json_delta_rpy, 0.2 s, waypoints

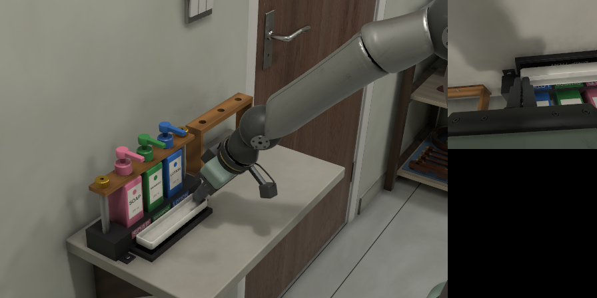R 567 90 40, 56 1 -83, 0 100 1, 2. Camera -46 937 742, 48 -72 -50, -83 -56 2

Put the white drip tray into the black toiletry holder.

{"arm": {"position": {"x": 0.0, "y": 0.0, "z": -6.0}, "grip": 0.00}}
